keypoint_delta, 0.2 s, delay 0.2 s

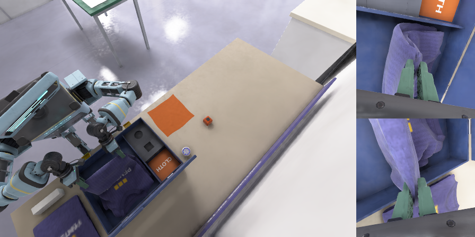R -534 875 70, 33 86 -38, 57 -50 -65, 9. L -364 877 223, 33 87 -37, 57 -50 -65, 7. Base. Camera 1850, -6 89 45, 100 6 0

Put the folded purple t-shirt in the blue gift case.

R482540521479510523476522527 L481540522476520526480510523 B500500500
